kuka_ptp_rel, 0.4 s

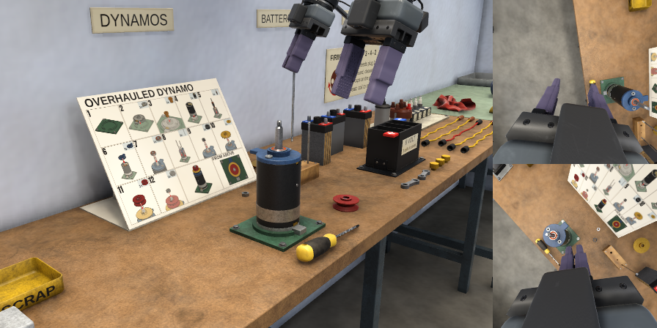R joints 54 41 -102 124 -48 -63 132, 323 -105 330, 41 13 -90, 29 -96 0, 8. L joints 3 52 -74 131 60 -85 49, 265 239 327, 31 18 -94, 50 -87 0, 56. Torso joints 774. Base. Camera 424 893 427, 0 -95 -30, -100 1 -1

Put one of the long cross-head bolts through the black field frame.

R: PTP_REL {A1 4.19, A2 -7.97, A3 2.14, A4 -2.72, A5 -5.56, A6 7.67, A7 -6.96}
R: GRIP(0.0)
L: PTP_REL {A1 0.02, A2 -0.03, A3 -0.09, A4 -0.03, A5 -0.01, A6 0.03, A7 0.06}
